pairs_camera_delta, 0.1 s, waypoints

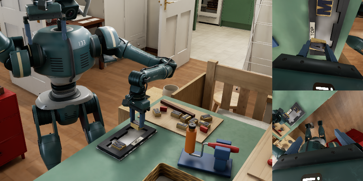R -319 -187 1047, -1 90 44, -88 20 -42, 110. L 4 141 1284, -1 91 42, -68 -32 66, 49. Base. Camera 1627, 1 -90 -44

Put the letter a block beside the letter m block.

R: position x=+0 y=-1 z=+1 | L: position x=-47 y=+28 z=-28 rotation rx=+0.3 ry=-7.4 rz=-3.2 grip=-10 | base forward=+0 left=+0 turn_left=+0.0
